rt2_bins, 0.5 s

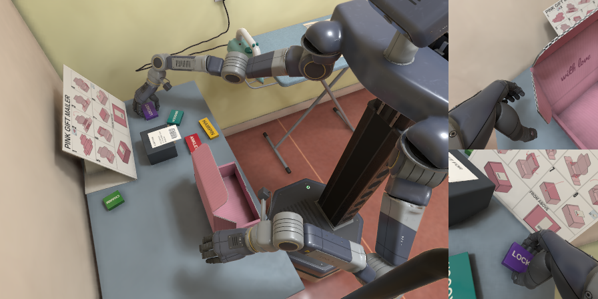R 621 -571 15, 0 1 -100, 99 11 0, 50, tips 16 14 124, 21 80 125, 4 79 125, -13 79 121, -28 76 109. L 561 135 143, 13 -21 -97, -95 26 -18, 75, tips 14 -2 125, 21 -92 125, 4 -92 125, -13 -92 122, -27 -90 109. Base. Camera 629 385 954, -20 -55 -81, -92 38 -3

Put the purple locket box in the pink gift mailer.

0 127 128 158 128 128 128 161 128 128 128 128 128 128 128 128 128 128 128 128 128 128 128 128 128 128 128 128 128 56 128 128 128 128 128 128 128 128 128 128 128 128 128 128 128 128 128 128
